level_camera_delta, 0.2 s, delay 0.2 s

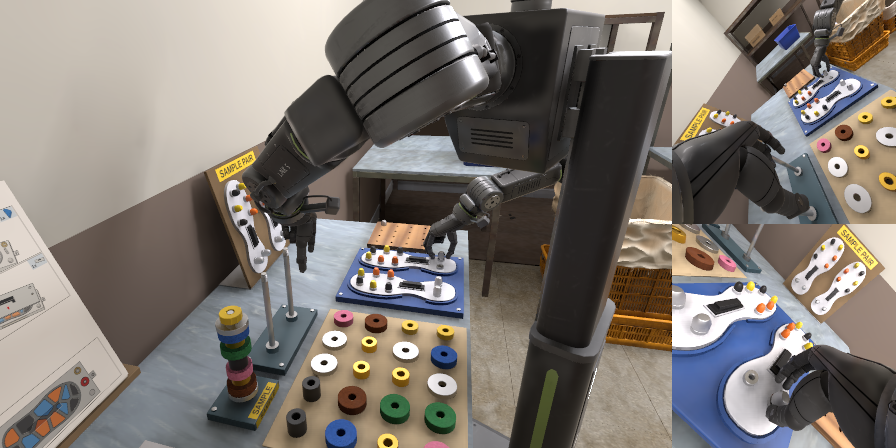R 266 527 980, -1 100 0, -98 -1 20, 27, tips 12 19 104, 20 59 106, 6 59 105, -8 34 54, -18 33 49. L -62 334 631, 0 100 0, -14 0 -99, 38, tips 13 -5 104, 12 -73 105, 5 -36 63, -9 -33 55, -18 -33 50. Base. Camera 572, -1 40 92, 100 3 0

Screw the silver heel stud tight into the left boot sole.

R504500504499405500501t500500500i500500500m500500500r500500501l500500500 L499500500500500500499t500501500i500499500m500500500r500500500l500500500 B500500500
